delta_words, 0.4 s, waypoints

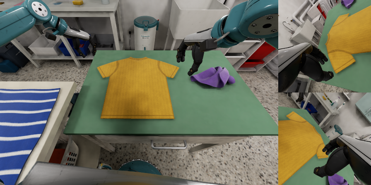R 163 248 297, 1 100 0, -25 0 97, 56, tips 15 11 124, 21 83 126, 4 83 125. L -265 332 490, 0 100 -1, -80 -1 -60, 36, tips 15 -21 124, 21 -72 126, 4 -73 125. Base. Head 6 54. Camera 1277, 0 81 58, 100 0 0

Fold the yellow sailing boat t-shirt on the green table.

R left 90 down 35 near 27 ccw 18 close 15t500506500i500491500m500491500 L right 8 down 14 away 7 cw 2 open 1t500499500i500500500m500500500 B500500500
